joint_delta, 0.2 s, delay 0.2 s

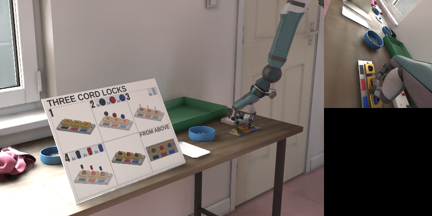R joints -2 43 123 -20 -5, 544 30 25, -4 -5 -100, 99 11 -4, 0, tips 18 36 107, 19 51 108, 7 43 72. Torso joints 605. Base. Camera 551 1752 563, 18 -95 -27, -98 -18 0

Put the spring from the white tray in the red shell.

R500504499497500501t500502499i500498499m500500500 B500500500
